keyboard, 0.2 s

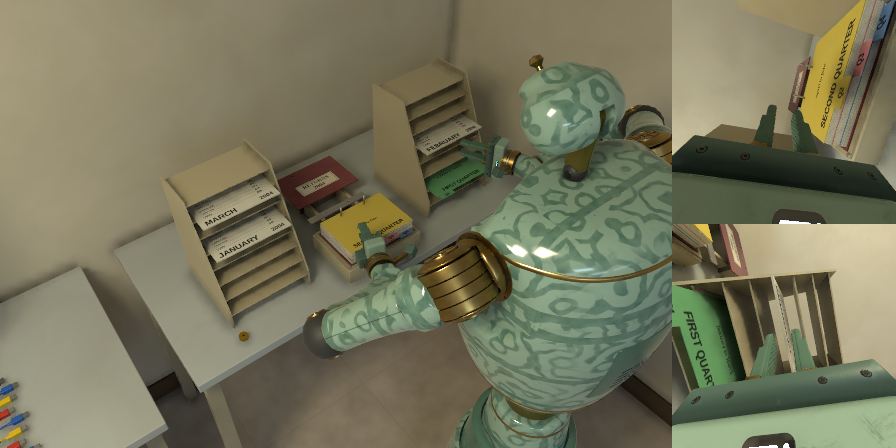R 299 1047 1397, -83 1 56, -1 -100 1, 22. L 3 1090 1122, -27 7 96, 5 100 -6, 22. Base. Camera 2041, -4 69 73, 100 6 0

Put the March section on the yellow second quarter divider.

L> a39 r26 s11 i1
